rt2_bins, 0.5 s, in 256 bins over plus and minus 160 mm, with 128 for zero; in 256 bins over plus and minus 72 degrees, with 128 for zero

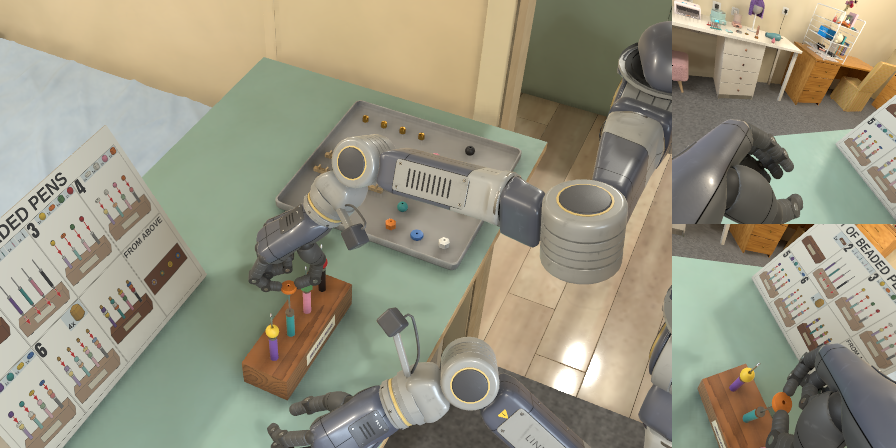R 564 -36 145, -3 3 -100, 97 25 -2, 8, tips 18 31 106, 18 62 108, 6 45 66, -10 41 59, -22 41 53. L 527 192 159, 73 -37 -57, -45 -89 0, 25, tips 15 -27 124, 21 -66 125, 4 -67 125, -12 -67 122, -27 -69 109. Base. Camera 393 808 1111, 9 -71 -70, -99 -12 0

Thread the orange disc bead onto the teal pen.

0 128 128 97 128 128 128 255 128 128 128 128 128 128 128 128 128 128 128 128 128 128 128 128 128 128 128 128 128 189 128 128 128 128 128 128 128 128 128 128 128 128 128 128 128 128 128 128
